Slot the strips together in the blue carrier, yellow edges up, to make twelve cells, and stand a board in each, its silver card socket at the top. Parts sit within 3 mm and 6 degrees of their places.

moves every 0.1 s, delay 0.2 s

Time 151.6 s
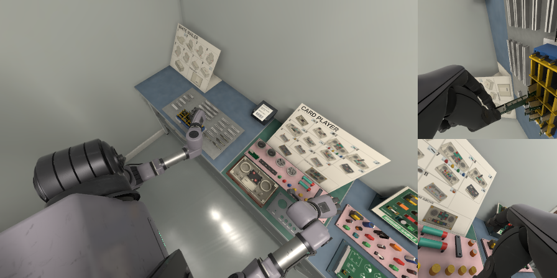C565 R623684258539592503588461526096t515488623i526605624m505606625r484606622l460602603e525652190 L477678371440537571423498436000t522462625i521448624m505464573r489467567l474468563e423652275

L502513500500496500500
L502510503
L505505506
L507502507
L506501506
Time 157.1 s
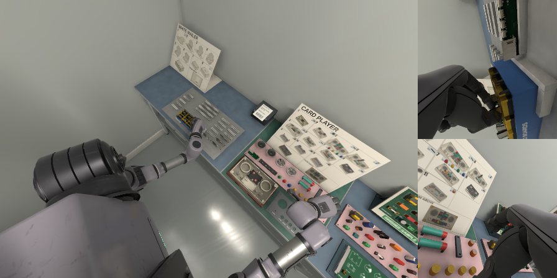C565 R623684258539592503588461526096t515488623i526605624m505606625r484606622l460602603e525652190 L476698370442537572424506436000t523465625i521444625m505464573r489467567l474468563e425653274

L498496500505500495500
L496492500509500490500
L494491500512500488500
L495493501512500488500
L500496503508500492500
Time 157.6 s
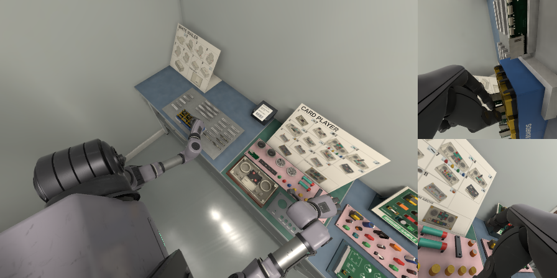C565 R623684258539592503588461526096t515488623i526605624m505606625r484606622l460602603e525652190 L474695370446536576425522437000t523465625i521444625m505464573r489467567l474468563e422652275

L503498505
L505499505501499499500
L504500504
L503498502
L501495501
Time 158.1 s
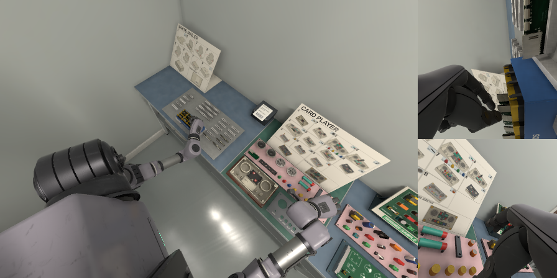C565 R623684258539592503588461526096t515488623i526605624m505606625r484606622l460602603e525652190 L476694372448534578428532438000t523465625i521444625m505464573r489467567l474468563e423652276

L500489500
L501486499499501499500
L507486497493501495500
L514489495485502491500
L523491492477503485500
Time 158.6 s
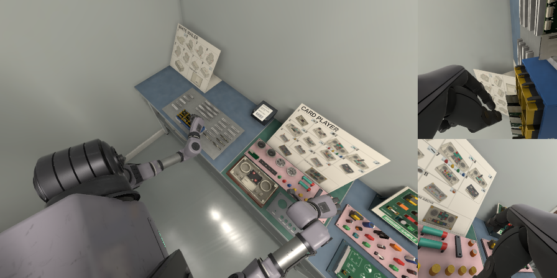C565 R623684258539592503588461526096t515488623i526605624m505606625r484606622l460602603e525652190 L477689372450538578428532438000t523465625i521444625m505464573r489467567l474468563e421651276

L528495490472504482500
L533500488468505479500
L537504487466505478500
L538508487465505477500
L539510487465506477500
